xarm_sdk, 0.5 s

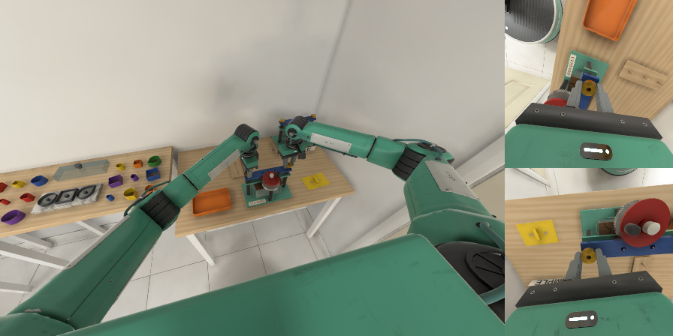R 621 -317 994, 0 0 -100, -12 99 0, 27. L 617 -118 996, 1 0 -100, 98 19 1, 27. Base. Camera 134 -21 1586, 64 -16 -75, -24 -97 0
right.set_servo_cartesian([621.2, -316.5, 994.4, -179.8, 0.1, -173.3])
right.set_gripper_position(208)
left.set_servo_cartesian([616.7, -117.7, 996.0, 179.5, 0.2, 100.7])
left.set_gripper_position(208)
base.move(0.0, 0.0, 0.0)

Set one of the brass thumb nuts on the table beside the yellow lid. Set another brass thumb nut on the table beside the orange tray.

right.set_servo_cartesian([620.4, -316.9, 1017.8, -179.9, 0.0, -174.0])
right.set_gripper_position(5)
left.set_servo_cartesian([614.7, -117.5, 1016.7, 179.5, 0.3, 100.3])
left.set_gripper_position(0)
